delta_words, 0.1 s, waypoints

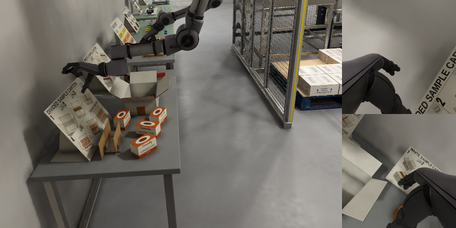R -174 528 1945, 0 100 0, -100 0 0, 96, tips 15 -12 123, 26 105 124, 5 106 125, -11 40 66, -27 37 60. L -471 470 1296, -77 61 -19, 64 69 -34, 96, tips 15 12 123, 26 -105 124, 5 -106 125, -11 -40 66, -27 -37 60. Base. Camera 814, -3 46 89, 100 7 0

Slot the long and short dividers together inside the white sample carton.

R right 0t500500500r500500500l500501501 L right 10 away 5 tipaway 6 cw 10 tipright 6t500500500i500500500m500500500r500501501l500499501
